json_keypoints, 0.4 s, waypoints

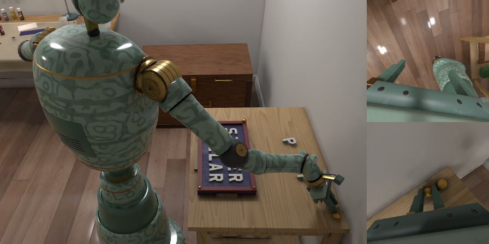R 254 -802 18, 8 -61 -79, -99 -12 0, 20. L 349 383 73, 0 0 -100, 0 -100 0, 110. Base. Camera -613 -767 1055, 62 43 -65, 53 -84 -5
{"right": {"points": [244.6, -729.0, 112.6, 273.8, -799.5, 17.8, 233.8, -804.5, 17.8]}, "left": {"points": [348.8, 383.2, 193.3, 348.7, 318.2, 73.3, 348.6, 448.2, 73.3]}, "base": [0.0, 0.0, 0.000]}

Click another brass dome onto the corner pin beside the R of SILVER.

{"right": {"points": [243.1, -716.6, 142.4, 260.7, -788.6, 47.5, 240.7, -790.5, 47.3]}, "left": {"points": [348.8, 383.1, 193.3, 348.8, 318.1, 73.3, 348.7, 448.1, 73.4]}, "base": [0.2, 0.0, 0.000]}
